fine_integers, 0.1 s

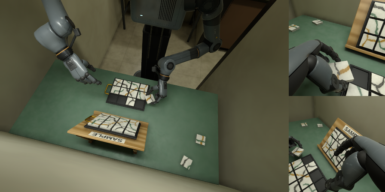R 502 -207 278, -27 32 -91, 83 56 -4, 42, tips 17 6 124, 27 86 125, 6 44 75, -13 40 66. L 448 72 65, 36 -53 -77, -77 -63 8, 31, tips 17 -13 124, 26 -76 125, 6 -45 64, -14 -43 56. Base. Camera 797 70 825, -42 -5 -91, -22 97 5
50189,-20726,27849,-12898,-24090,-2257,4226,1651,642,12367,2714,8624,12516,560,4413,7488,-1313,4040,6625,44840,7217,6469,24195,-10999,8202,3102,1734,-1295,12368,2615,-7573,12510,560,-4520,6355,-1356,-4276,5620,0,0,0

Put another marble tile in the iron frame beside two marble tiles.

50230,-20744,27835,-12872,-24082,-2250,4210,1660,651,12369,2707,8644,12515,560,4414,7499,-1321,4039,6635,45660,656,6439,22411,-13712,7221,1568,1935,-2415,12262,2514,-6466,12310,560,-4529,6357,-1340,-4236,5652,-3,1,-3
